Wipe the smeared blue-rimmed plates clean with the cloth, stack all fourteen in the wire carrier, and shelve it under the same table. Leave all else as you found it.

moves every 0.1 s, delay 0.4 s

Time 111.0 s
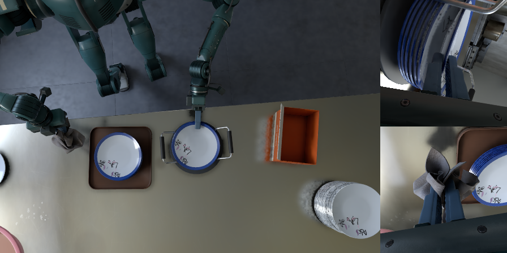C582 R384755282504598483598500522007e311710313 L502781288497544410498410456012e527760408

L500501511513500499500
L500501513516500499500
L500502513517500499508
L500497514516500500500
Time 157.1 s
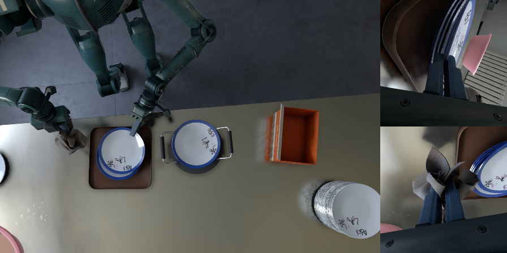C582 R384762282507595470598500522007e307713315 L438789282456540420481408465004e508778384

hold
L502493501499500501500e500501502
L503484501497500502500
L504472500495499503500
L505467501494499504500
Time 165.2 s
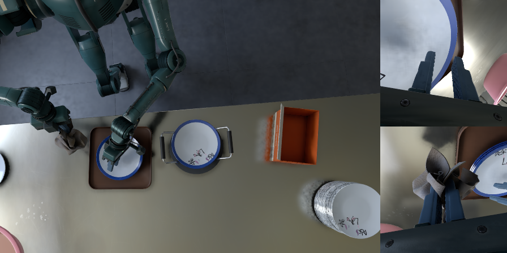C582 R384762282507595470598500522007e307713315 L420789250467572439465431437025e478760346

L509505515
L509505514
L508505513
L503499511
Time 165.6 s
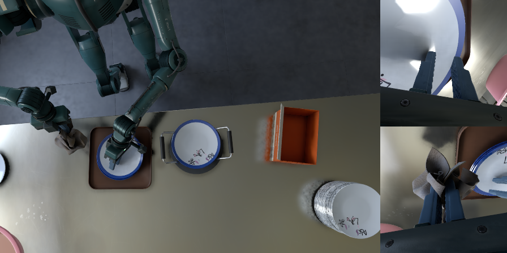C582 R384761282507595470598500522007e307713315 L421791252466571438465430438023e480762348

L498491510501499499500
L493479510500500500500
L492470513498500501500
L497472519496500502500
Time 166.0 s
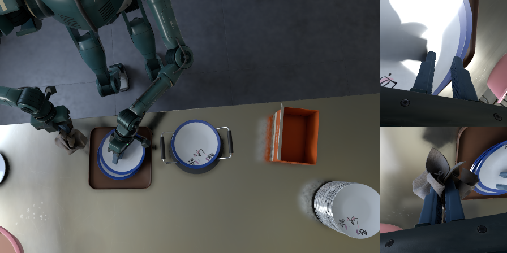C582 R384762282507595470598500522007e307713315 L424791257466571438465429438022e485764352

L504479525495500503500
L514490531493500505500
L523498536490500506500
L527502538489500506500
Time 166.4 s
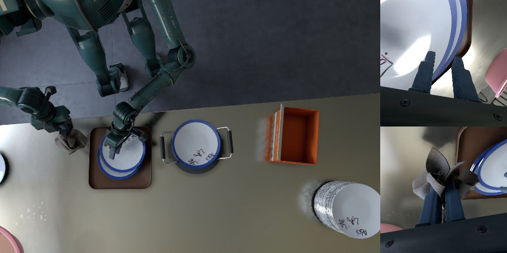C582 R384762282507595470598500522007e307713315 L422783263466570437466429439025e487763352

L527503537490500506500
L525507530491500505500
L522513522491501505500
L516520509492501504500
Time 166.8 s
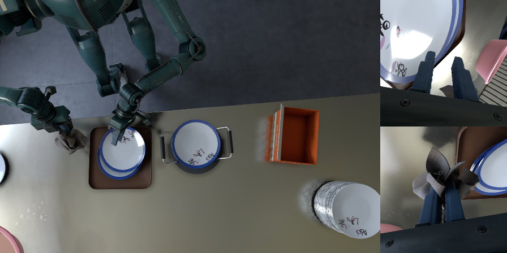C582 R384762282507595470598500522007e307713315 L427777276462560430471420447025e499769363

L511525497494500503500
L503523489497500502500
L497517486499500501500
L494511485
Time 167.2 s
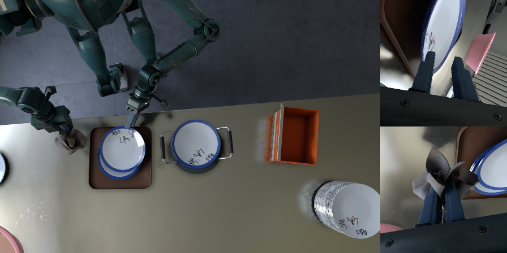C582 R384762282507595470598500522007e307713315 L438780290458546422478411460025e511774384

L494507487
L496503493
hold
L500500500
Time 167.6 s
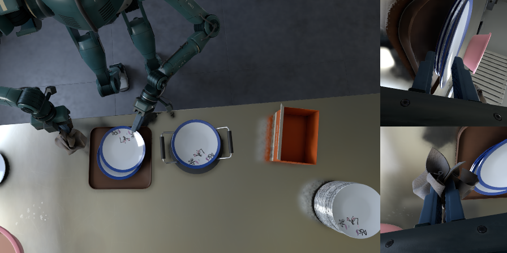C582 R384762282507595470598500522007e307713315 L440790286456540420481408465025e510777388

L500500500500500500476
hold
hold
hold
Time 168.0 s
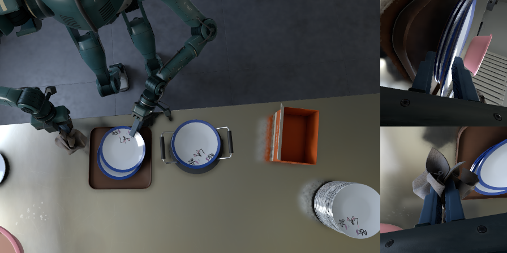C582 R384762282507595470598500522007e307713315 L438791283456540420480408465025e508778385

L500501500500500500500
hold
hold
hold
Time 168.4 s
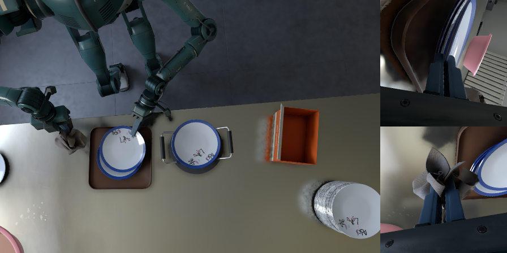C582 R384762282507595470598500522007e307713315 L438791283456540419481408465003e508778385

L500493500499500501500
L501483500497500502500
L502472500495500503500
L504466500494500504500e503497501
L510460500496498503500
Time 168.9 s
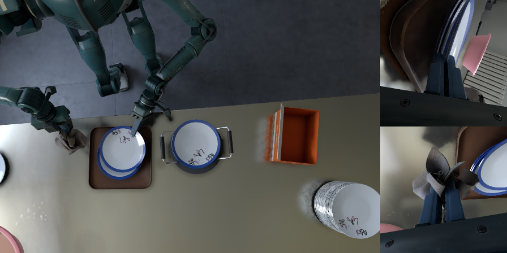C582 R384762282507595470598500522007e307713315 L438791283456539419481408466003e508778385

L517458502498496501500
L526458503499495501500
L533463504499494501500
L543475504499491500500
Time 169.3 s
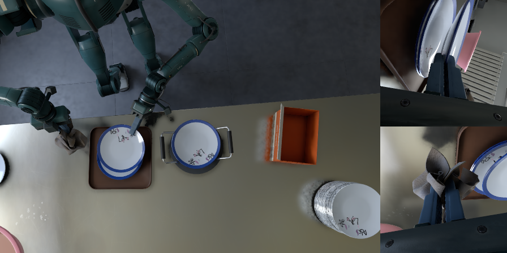C582 R384762282507595470598500522007e307713315 L439781283455534417484406471003e509777385

L550489505499489500500
L555497505499488501500
L554500505499488501500
L554501505499488500500
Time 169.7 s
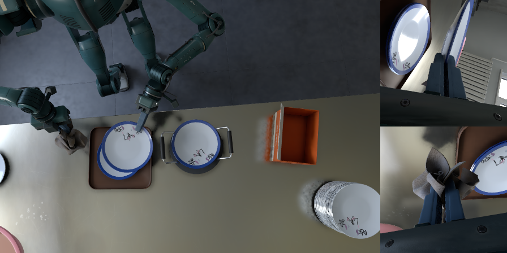C582 R384762282507595470598500522007e307713315 L450763284461532414487405470003e516770386

L554501505499489500500
L552501505499489500500
L548501505500489500500
L535501504500492500500e503496514
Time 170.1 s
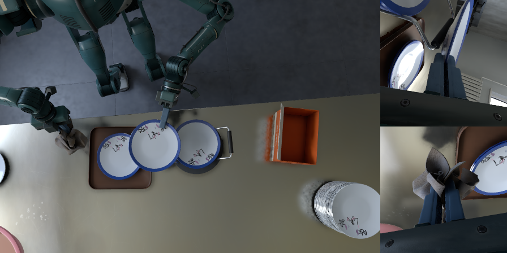C582 R384762282507595470598500522007e307713315 L473761286477532408493405469003e523764398

L523501502499495500500
L512500501
hold
hold
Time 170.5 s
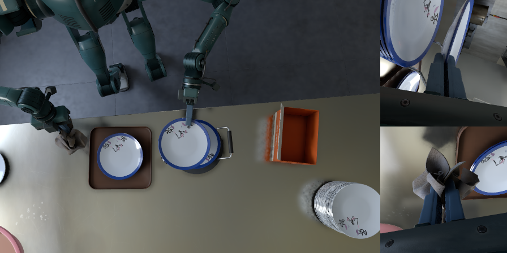C582 R384762282507595470598500522007e307713315 L496762289492532406498405468003e528759408

hold
hold
hold
L499499500
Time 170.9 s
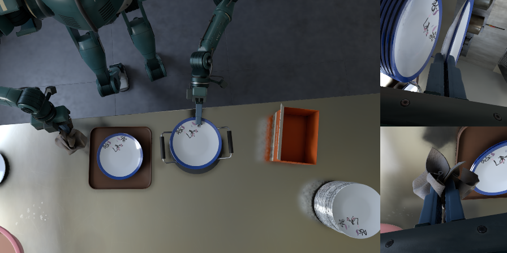C582 R384762282507595470598500522007e307713315 L502762289497532405499405468003e528758411

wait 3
L500506498502500500500
L500514497505500500500
L500520496507500500500
L500522497508500500500
L499517498505500500500
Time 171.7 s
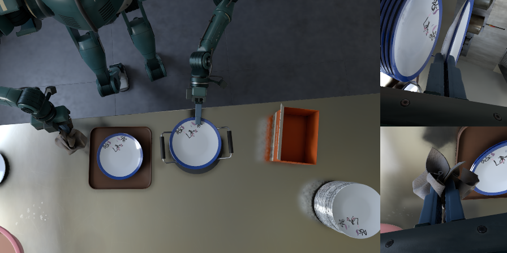C582 R384762282507595470598500522007e307713315 L502762289496532405499405468003e528759411

L500512500502500500516
hold
L499502500
L500501500
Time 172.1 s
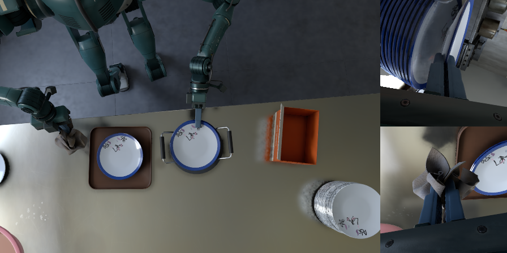C582 R384762282507595470598500522007e307713315 L502771288497543410499410457003e528759407

hold
hold
hold
hold
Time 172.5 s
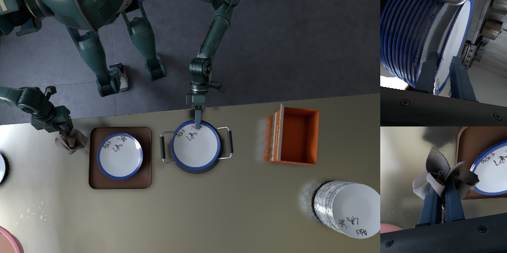C582 R384762282507595470598500522007e307713315 L502773288496544410499410456019e527760407

hold
hold
L501499500
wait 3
L499500505507500499500
L499501510514500499500
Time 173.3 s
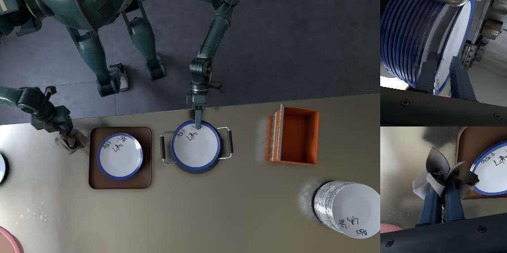C582 R384762282507595470598500522007e307713315 L502773288496544410499410456019e527760407

L499501511517500499500
L499502511518500500500
L499502510518500500500
L499504511518500499506
L500505514515501499500
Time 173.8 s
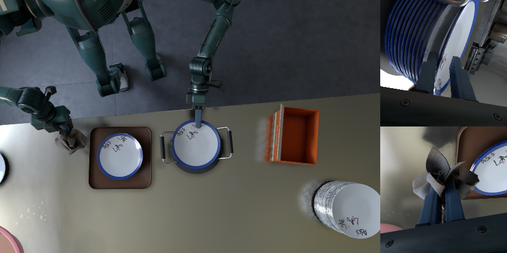C582 R384762282507595470598500522007e307713315 L502773290497553415498415447019e528757406

L500503516511501500500
L499490516
L494478514499500500500
L478480506497504500500
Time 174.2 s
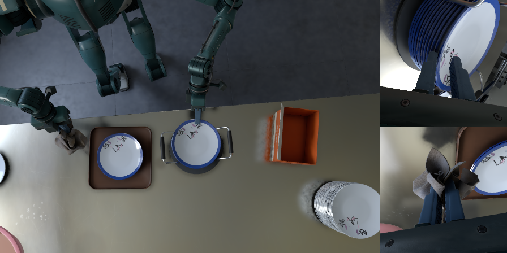C582 R384762282507595470598500522007e307713315 L502775294498574432498432426023e529753399

L460489498497508500500
L450496493497510500500
L448499490497511500500
L450499483498511501500
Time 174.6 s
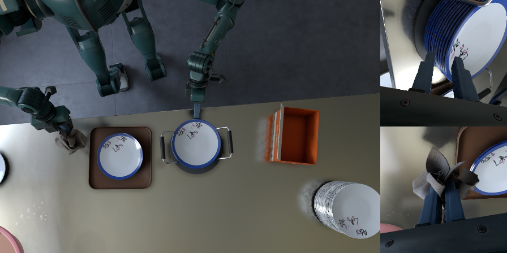C582 R384762282507595470598500522007e307713315 L501771301497579439497439421024e530750400

L452500477498510501500
L456500471498509500500
L461499466499508500500
L464499462500507500500
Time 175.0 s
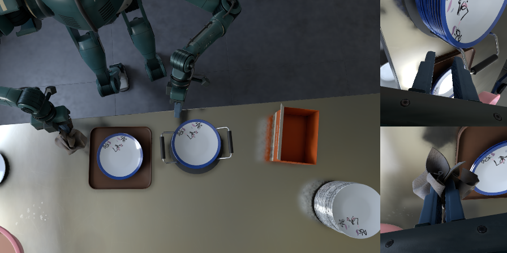C582 R384762282507595470598500522007e307713315 L481768299489576436486435425024e527753391

L466499461499507500500
L466499460499507501500
L467500461499507501500
L468499462499506500500
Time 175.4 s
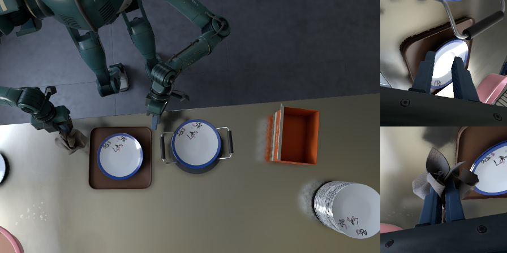C582 R384762282507595470598500522007e307713315 L461768286479575437476434429024e516757373

L471499465499506500500
L479500474499505500500
L487500483
L494500491500501501500
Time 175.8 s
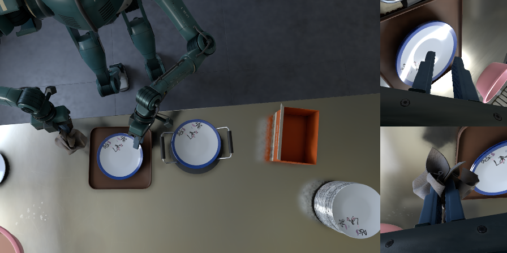C582 R384762282507595470598500522007e307713315 L447768269472575439469433432024e503755357

hold
hold
hold
hold
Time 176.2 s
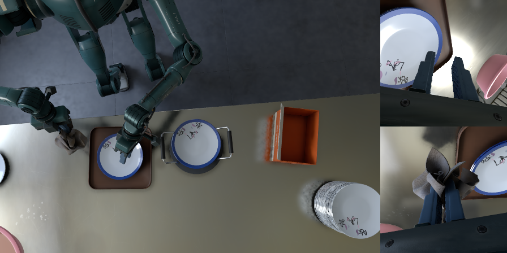C582 R384762282507595470598500522007e307713315 L437768257468574441464433435024e492751348

hold
L495506498
L488513496
L480523493499500500500
L475529491
